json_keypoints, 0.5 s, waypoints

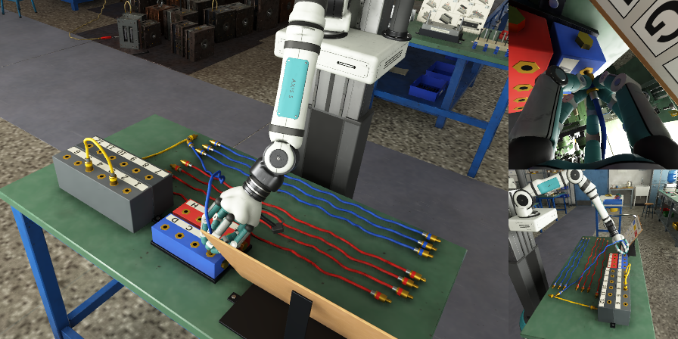R 733 112 95, 54 -32 -78, 73 -30 62, 13, tips 0 -18 143, 13 -5 147, 8 9 145, -8 10 146, -14 -5 146. Base. Camera 1290 561 798, -69 -44 -57, -57 82 6
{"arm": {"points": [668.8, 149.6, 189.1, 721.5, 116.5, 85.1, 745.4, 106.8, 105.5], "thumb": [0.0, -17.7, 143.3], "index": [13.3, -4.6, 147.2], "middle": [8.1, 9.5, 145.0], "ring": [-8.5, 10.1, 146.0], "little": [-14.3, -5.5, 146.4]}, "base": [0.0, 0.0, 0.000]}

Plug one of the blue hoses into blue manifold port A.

{"arm": {"points": [669.2, 147.8, 175.8, 718.4, 116.7, 68.9, 747.7, 104.6, 93.5], "thumb": [0.0, 4.3, 128.2], "index": [-25.7, 8.4, 111.7], "middle": [-14.3, -19.8, 113.8], "ring": [14.8, -21.2, 111.8], "little": [23.7, 8.0, 112.9]}, "base": [0.1, 0.0, 0.000]}
